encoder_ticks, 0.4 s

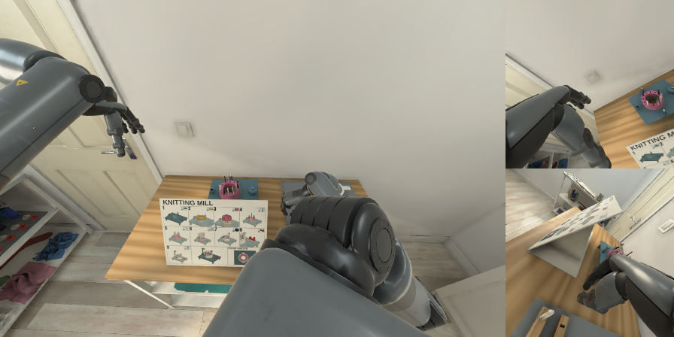R joints -43 15 44 118 74 -77 -65, 183 -520 939, 1 -1 -100, 93 38 0, 1, tips 25 34 124, 25 59 125, 6 44 75, -13 41 67. L joints 94 8 -53 64 68 -74 23, 603 -233 1330, 0 1 -100, -65 76 0, 96, tips 17 13 122, 29 -106 123, 6 -107 125, -18 -107 121. Torso joints 826. Base. Head -58 42. Camera 94 -71 1588, 39 -63 -67, -85 -53 0
1556,2219,2551,3387,2885,1173,1310,1,25,34,124,25,59,125,6,44,75,-13,41,67,3122,2136,1449,2773,2818,1202,2309,96,17,13,122,29,-106,123,6,-107,125,-18,-107,121,826,0,0,2048,1388,2527

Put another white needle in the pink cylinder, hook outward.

1509,2202,2562,3342,2947,1135,1147,1,25,35,124,24,59,125,6,44,75,-13,40,66,3122,2136,1449,2772,2817,1203,2309,96,17,13,122,29,-106,123,6,-107,125,-18,-107,121,826,0,0,2048,1388,2527
